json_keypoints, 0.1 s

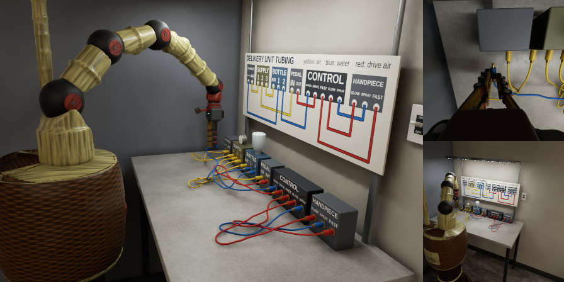R 661 399 85, 0 0 -100, 0 -100 0, 13. Base. Camera 128 -1084 516, 32 91 -26, 94 -33 2
{"arm": {"points": [660.8, 399.6, 204.6, 660.5, 415.7, 84.6, 660.6, 382.5, 84.7]}, "base": [0.0, 0.0, 0.000]}

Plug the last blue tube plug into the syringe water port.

{"arm": {"points": [670.4, 398.9, 191.2, 670.4, 409.1, 71.2, 670.3, 389.0, 71.2]}}
